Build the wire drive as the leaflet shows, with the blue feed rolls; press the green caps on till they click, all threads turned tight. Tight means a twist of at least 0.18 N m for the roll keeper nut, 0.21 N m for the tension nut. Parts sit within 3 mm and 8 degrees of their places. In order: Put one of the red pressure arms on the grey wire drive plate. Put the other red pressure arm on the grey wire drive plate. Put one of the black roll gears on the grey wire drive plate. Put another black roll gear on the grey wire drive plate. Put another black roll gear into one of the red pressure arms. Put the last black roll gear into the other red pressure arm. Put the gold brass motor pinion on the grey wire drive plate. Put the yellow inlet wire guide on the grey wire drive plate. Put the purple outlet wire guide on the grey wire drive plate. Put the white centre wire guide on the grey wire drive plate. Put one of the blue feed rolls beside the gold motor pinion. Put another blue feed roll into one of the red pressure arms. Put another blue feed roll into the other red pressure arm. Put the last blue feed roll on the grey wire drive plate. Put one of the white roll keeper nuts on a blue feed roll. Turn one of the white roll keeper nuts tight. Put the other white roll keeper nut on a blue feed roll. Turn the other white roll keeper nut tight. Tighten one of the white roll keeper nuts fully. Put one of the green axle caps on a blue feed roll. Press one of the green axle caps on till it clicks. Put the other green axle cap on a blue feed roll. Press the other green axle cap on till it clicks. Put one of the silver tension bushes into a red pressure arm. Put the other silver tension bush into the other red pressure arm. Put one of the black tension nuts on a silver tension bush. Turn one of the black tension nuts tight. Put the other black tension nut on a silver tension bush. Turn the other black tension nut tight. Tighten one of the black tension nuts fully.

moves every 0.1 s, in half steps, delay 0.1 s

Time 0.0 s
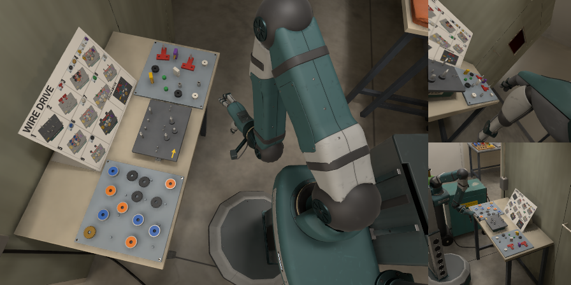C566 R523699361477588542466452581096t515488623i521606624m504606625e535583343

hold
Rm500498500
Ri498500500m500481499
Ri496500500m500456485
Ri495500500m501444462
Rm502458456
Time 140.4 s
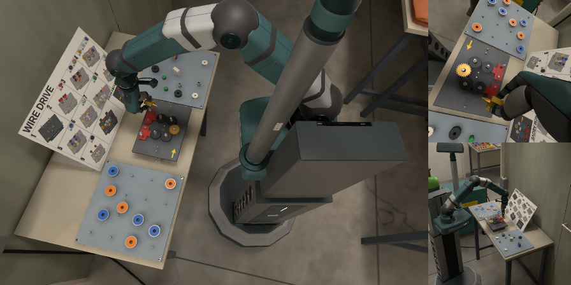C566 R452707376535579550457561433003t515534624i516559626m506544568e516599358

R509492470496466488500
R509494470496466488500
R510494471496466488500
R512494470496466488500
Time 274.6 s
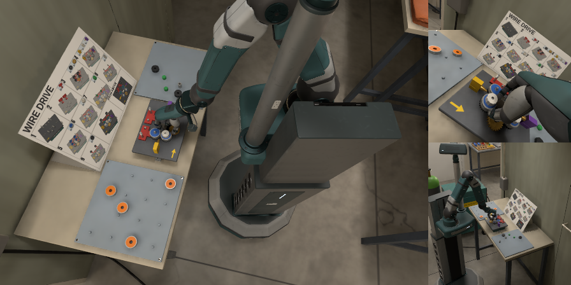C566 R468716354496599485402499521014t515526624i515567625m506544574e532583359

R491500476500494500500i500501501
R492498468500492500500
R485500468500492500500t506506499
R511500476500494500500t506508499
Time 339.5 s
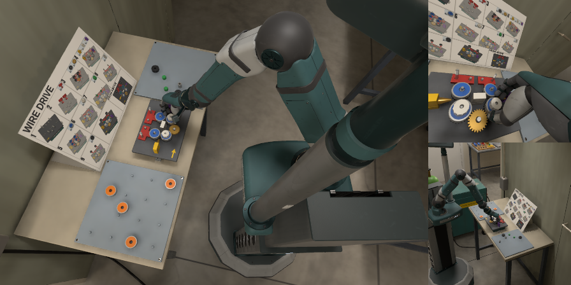C566 R472716368487597481435506576037t515522624i524572625m507576625e536587335

Rm500495500
hold
hold
R499500498508488497500
R498500497514476492500
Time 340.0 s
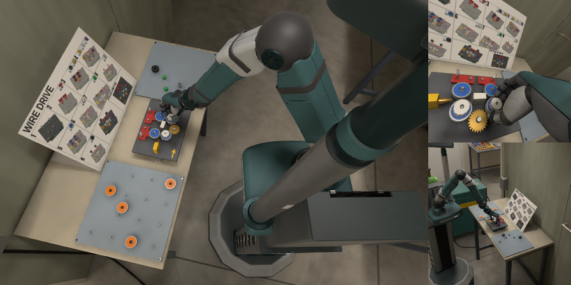C566 R472716368487597481435506576033t515522624i524571625m507571625e536587335

R498500497515474490500
R498498497514474492500
R498498497515474490500
R500500497517474492500
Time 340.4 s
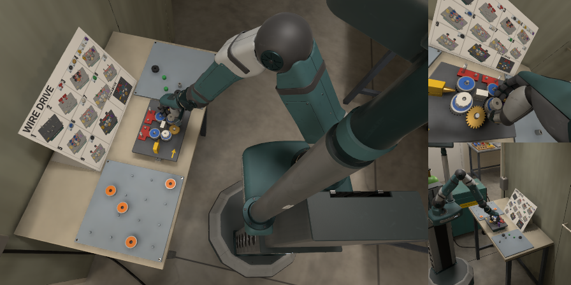C566 R472716368496599491422503563033t515522624i524571625m507571625e536587335

R500502497517474492500
R498500497515474490500
R498500497515474490500
R499500496514474492500
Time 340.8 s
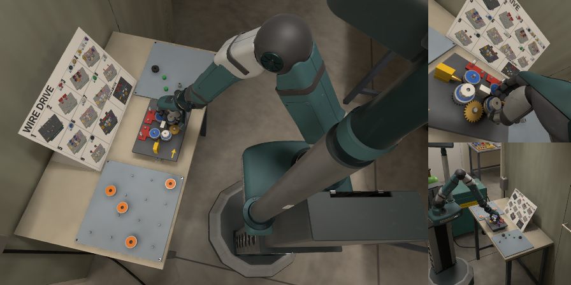C566 R472716368504600503411502546033t515522624i524571625m507571625e535587334

R499502496515474490500
R499502496515474490500
R501504494515474490500
R501504494514476492500
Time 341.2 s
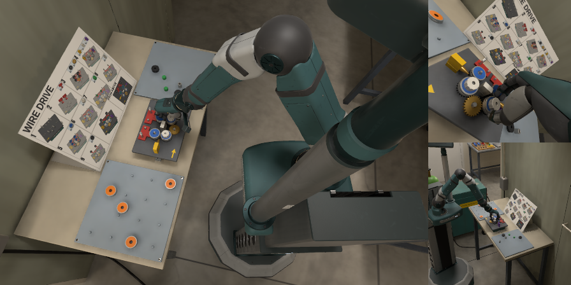C566 R472716368508598516404504527033t515522624i523571625m507571625e535587333

R502504496509484495500
R502506499503494498500
Ri501501501
hold
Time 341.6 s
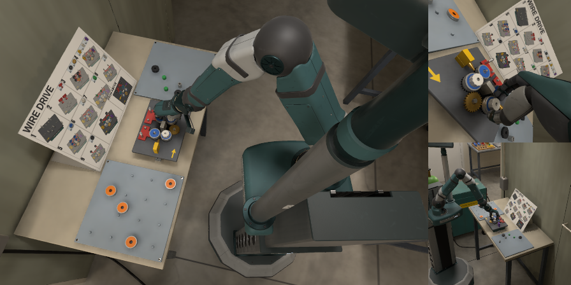C566 R471716367509597524401505516033t515522624i523570625m507571625e535587332

Rt500504500i501497501m500495500
Ri501496500
Rt500505500i501495500m500495500
Rt500504500i500494500m500495500
